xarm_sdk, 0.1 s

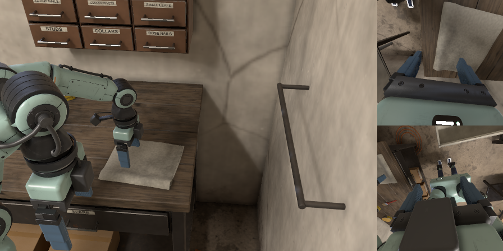R 293 51 1285, 0 0 -100, 0 -100 0, 94. L 259 492 999, 0 0 -100, 10 99 0, 85. Camera 514 -284 1766, -7 77 -64, 100 9 0
right.set_servo_cartesian([293.0, 51.3, 1284.7, -180.0, 0.0, 0.0])
right.set_gripper_position(850)
left.set_servo_cartesian([259.3, 492.3, 998.7, 179.8, -0.2, 174.2])
left.set_gripper_position(769)

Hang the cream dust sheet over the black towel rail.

right.set_servo_cartesian([292.9, 51.0, 1284.7, -180.0, 0.0, 0.0])
left.set_servo_cartesian([259.6, 494.3, 987.7, 179.8, -0.2, 174.5])
